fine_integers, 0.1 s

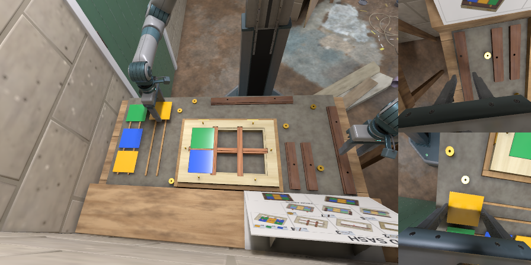R 354 -504 60, 0 -1 -100, 100 0 0, 99. L 562 270 92, 0 0 -100, -1 -100 0, 49. Base. Camera 880 -162 881, -44 -15 -89, -8 99 -13
35356,-50366,6036,22167,22209,-61,9917,56173,26972,9204,-31395,148,3,4882,0,0,0

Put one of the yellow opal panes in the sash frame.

35937,-48907,9383,21380,22989,-67,8918,56149,26999,9216,-31395,148,3,4882,9,0,2
